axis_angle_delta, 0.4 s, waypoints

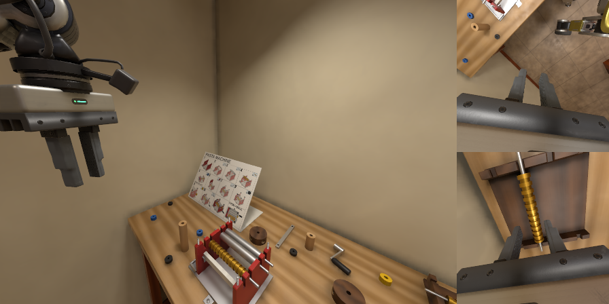R 361 -646 933, 0 0 -100, -70 71 0, 39. L 360 215 1268, 0 0 -100, -98 18 -1, 24. Base. Head -2 15. Camera 133 -3 1363, 96 -3 -26, -3 -100 0

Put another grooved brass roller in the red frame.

right position: 0.0 -0.3 -1.3; rotation: -0.88 -0.17 0.44 0.3
left position: 0.0 0.0 0.0
base: 0.0 0.0 0.0
